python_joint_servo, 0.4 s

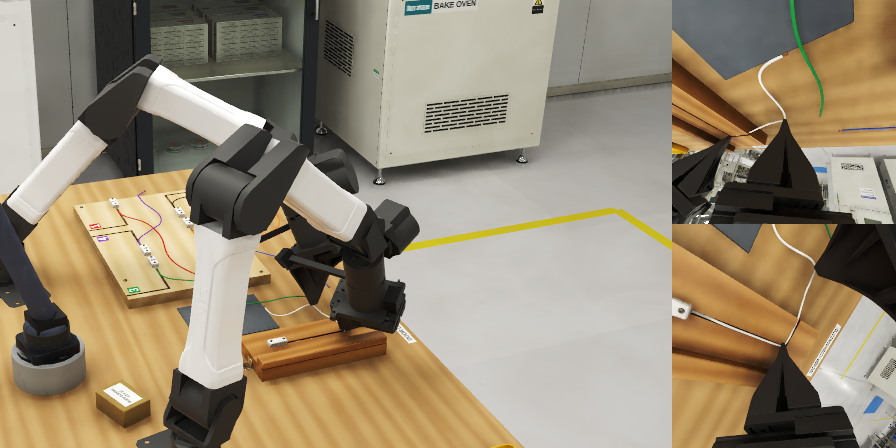R joints 12 8 122 26 80 71, 402 -156 32, 35 25 -90, 76 49 43, 0. L joints 43 40 74 40 84 -5, 420 -51 21, 24 -37 -90, 76 65 -6, 0. Camera -512 -1275 914, 56 70 -44, 80 -60 5
right.servo_j([0.208, 0.146, 2.134, 0.447, 1.396, 1.238])
right.gripper.move(0.000)
left.servo_j([0.745, 0.698, 1.299, 0.702, 1.466, -0.085])
left.gripper.move(0.000)

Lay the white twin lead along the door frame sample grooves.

left.servo_j([0.760, 0.728, 1.243, 0.735, 1.481, -0.072])
